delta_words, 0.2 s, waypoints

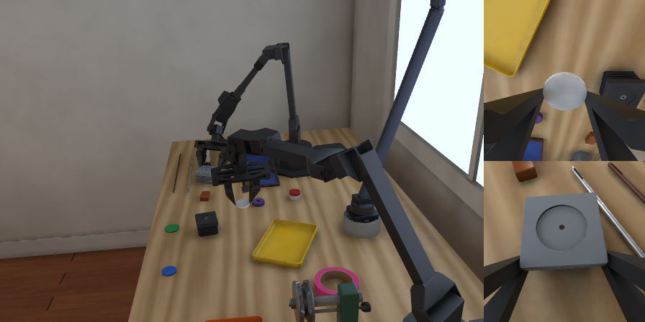R -158 659 1462, -22 79 -57, -93 1 37, 59. L -36 566 1053, -3 95 31, -99 1 -13, 37. Camera 689, -3 40 92, 100 6 0

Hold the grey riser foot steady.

R right 0 close 5 L right 0 tipaway 0 close 2
